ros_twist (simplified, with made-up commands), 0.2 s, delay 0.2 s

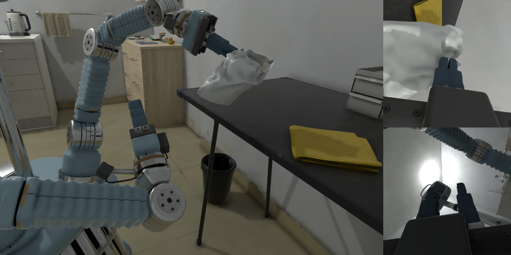R 450 -17 911, -57 61 55, -26 50 -83, 30. L 620 146 1030, 89 -19 -41, 38 -16 91, 2. Camera 741 -458 1104, -31 86 -41, 94 34 1

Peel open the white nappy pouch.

right_twist: {linear: {x: 0.000, y: 0.000, z: 0.000}, angular: {x: 0.00, y: 0.00, z: 0.00}}
right_gripper: {position: 0.030}
left_twist: {linear: {x: 0.174, y: -0.038, z: -0.076}, angular: {x: -0.10, y: -0.03, z: 0.13}}
left_gripper: {position: 0.000}
